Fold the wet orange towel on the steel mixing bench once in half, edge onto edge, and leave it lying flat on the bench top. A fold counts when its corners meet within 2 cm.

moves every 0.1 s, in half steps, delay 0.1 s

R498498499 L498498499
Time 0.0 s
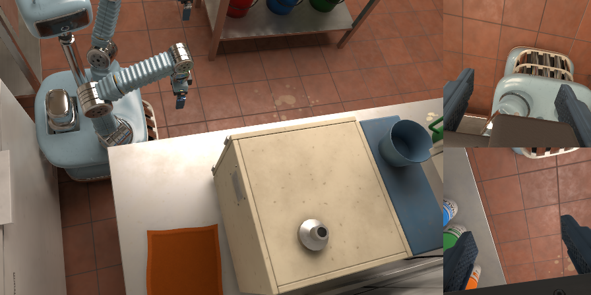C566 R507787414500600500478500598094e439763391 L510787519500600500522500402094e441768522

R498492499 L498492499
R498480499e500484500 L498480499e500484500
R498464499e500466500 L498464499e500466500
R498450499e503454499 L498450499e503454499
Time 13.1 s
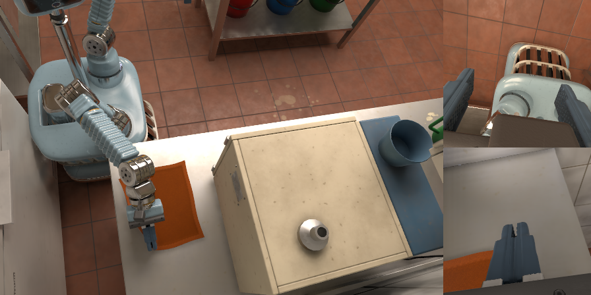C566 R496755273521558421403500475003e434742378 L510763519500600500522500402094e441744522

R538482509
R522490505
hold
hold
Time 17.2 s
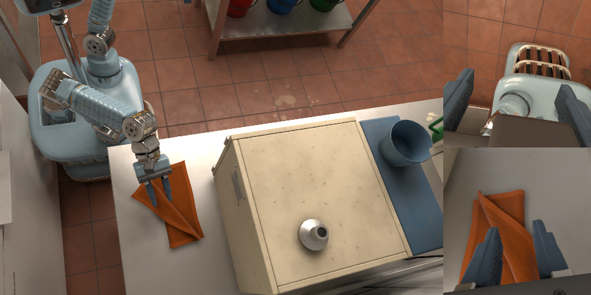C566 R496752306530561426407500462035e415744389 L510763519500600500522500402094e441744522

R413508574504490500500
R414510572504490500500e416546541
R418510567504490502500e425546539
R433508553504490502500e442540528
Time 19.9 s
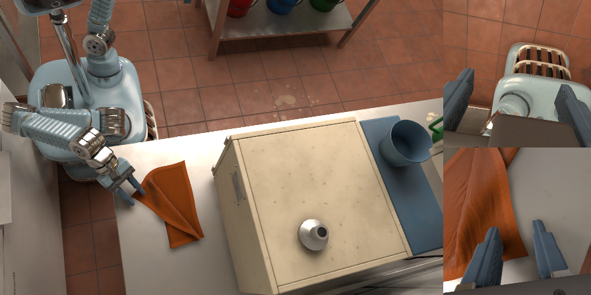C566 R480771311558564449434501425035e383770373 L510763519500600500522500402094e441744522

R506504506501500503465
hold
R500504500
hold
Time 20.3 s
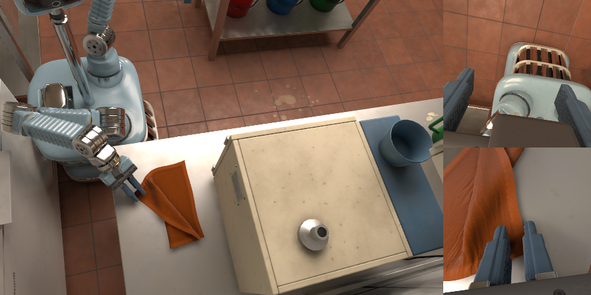C566 R481771312558564450434500425011e383770373 L510764519500600500522500402094e441744522

hold
hold
R498502499
R502492501501502503500
R506480506501504503500
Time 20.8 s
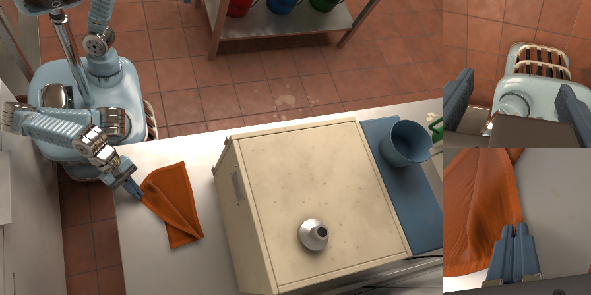C566 R481771312558564449434500425003e383769373 L510763519500600500522500402094e441744522

R514460512500506500500
R519446519500508500500
R525440525500512500500
R529442527500514500500
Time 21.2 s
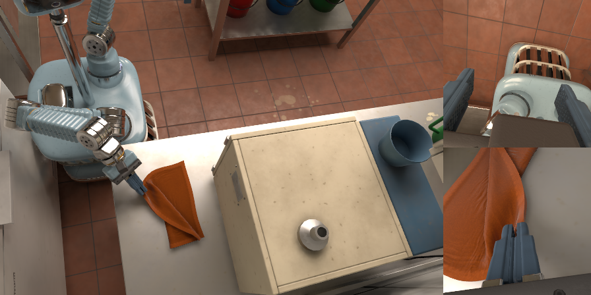C566 R484763315555565447431500428003e387765374 L510763519500600500522500402094e441744522

R534448530498516499500
R538456532498516499500
R536470531500516500500
R529484527501512498500
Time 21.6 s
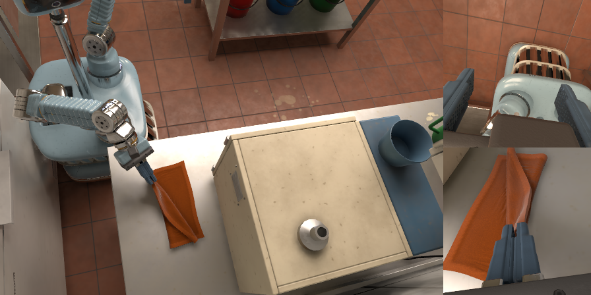C566 R492753322548564441423500437003e398755379 L510763519500600500522500402094e441744522

R517494516501508498500
hold
hold
hold
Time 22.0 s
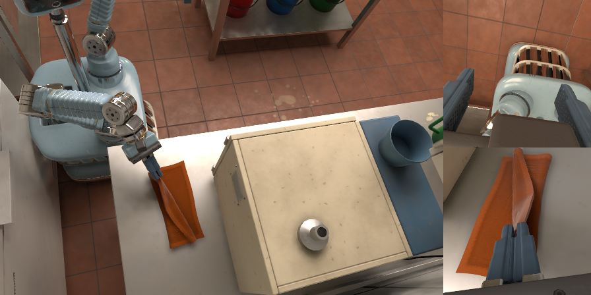C566 R494753324547564439421500439003e400753380 L510763519500600500522500402094e441744522

hold
R505498507500508500500
R516500517500518500500
R528506529500528500500
R534512534500532500500
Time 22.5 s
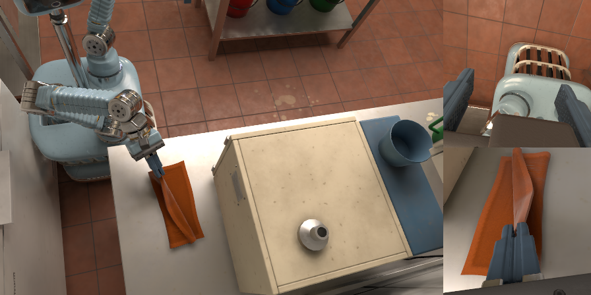C566 R497754327540564435415500448003e404750384 L510763519500600500522500402094e441744522

R541524538500534500500
R542536541500532500500
R538544539500528500500
R532546533500522500500
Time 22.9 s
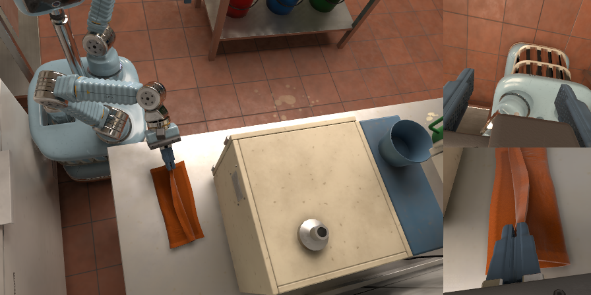C566 R505759333527564428406500465003e412746387 L510764519500600500522500402094e441744522

R524540527500514500500
R517530518500508500533
R508516511
hold
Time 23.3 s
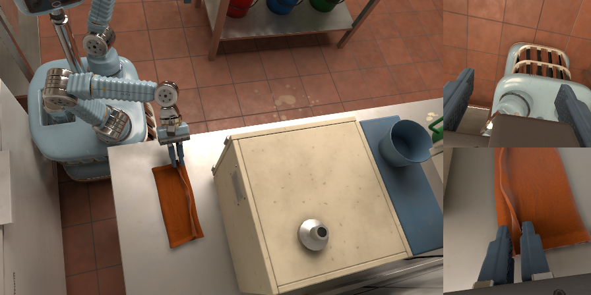C566 R510767338520564426403500474021e419743388 L510763519500600500522500402094e441744522

hold
R500498500
R514504503
R530508507
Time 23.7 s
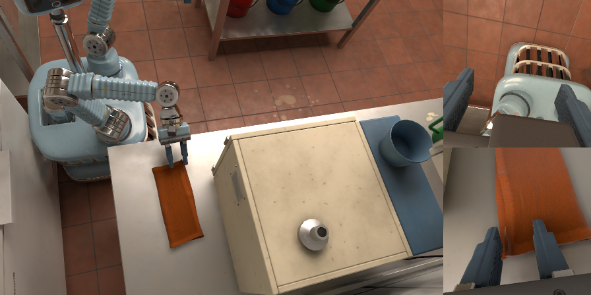C566 R511768339520564426403500474036e421743388 L510763519500600500522500402094e441744522

R546506511
R550500513
R535498510
hold
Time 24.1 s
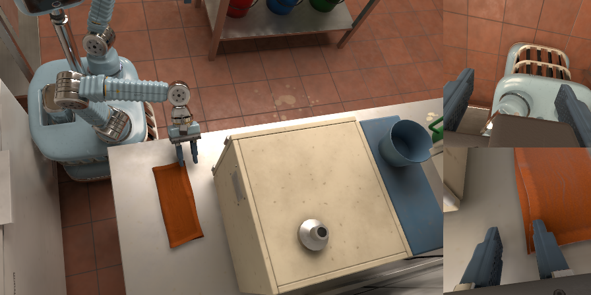C566 R520769341519564426403500475036e429741385 L510764519500600500522500402094e441744522

hold
hold
hold
R495476504
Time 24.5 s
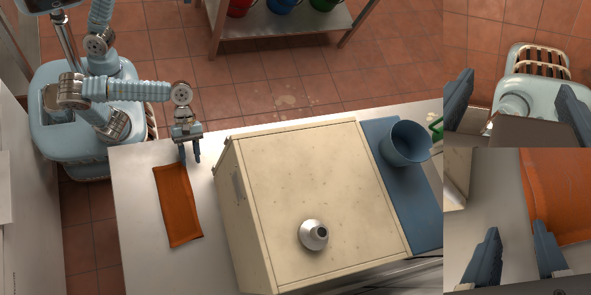C566 R520769341520564426403500474036e429741385 L510763519500600500522500402094e441744522

R494452508498502499500
R487428511495502497500
R482414513490500497500e498500512
R472402514488500498500
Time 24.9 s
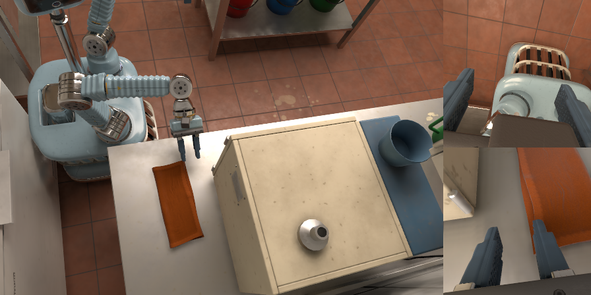C566 R519759343520562424403500475036e429741385 L510764519500600500522500402094e441744522

R467400514486500497540
R465402515484500496540
R459404517484500496540
R457408516484500496540
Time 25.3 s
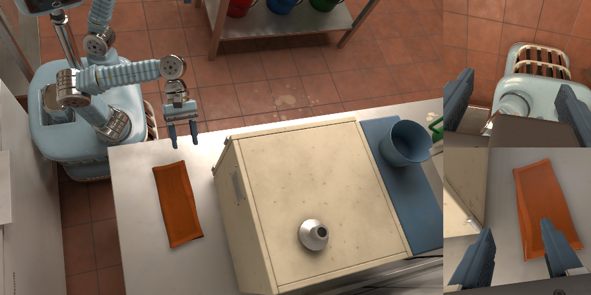C566 R512740346521554419403500475059e428741387 L510763519500600500522500402094e441744522

R458418514484500496528
R467432512486500497500
R473450508488502496500
R485472503
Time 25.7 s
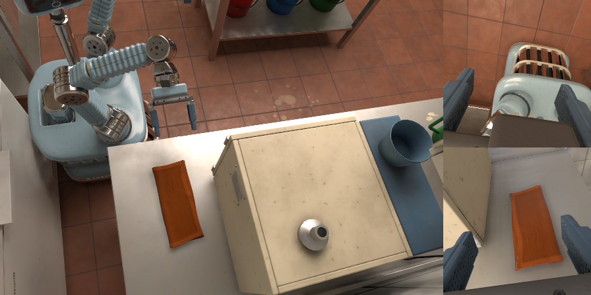C566 R505724349523545413403500475094e425741390 L510764519500600500522500402094e441744522

R493488501498500499500
hold
hold
hold
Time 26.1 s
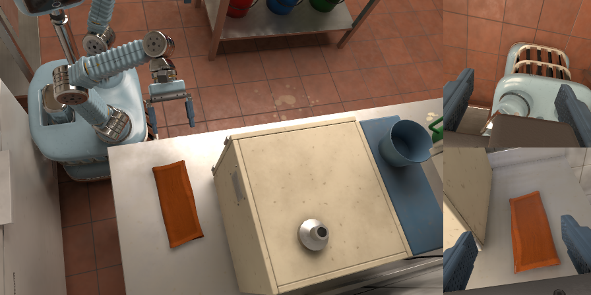C566 R504723349523544413403500475094e425741390 L510764519500600500522500402094e441744522

hold
hold
hold
hold
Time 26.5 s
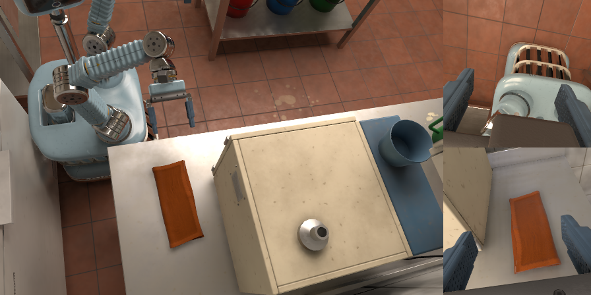C566 R504723349523544413403500475094e425741390 L510763519500600500522500402094e441744522

hold
hold
hold
hold
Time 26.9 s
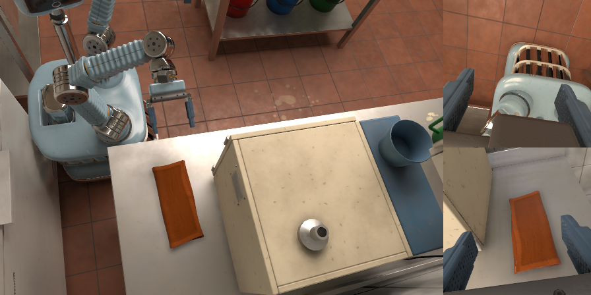C566 R504723349523544413403500475094e425741390 L510763519500600500522500402094e441744522

done
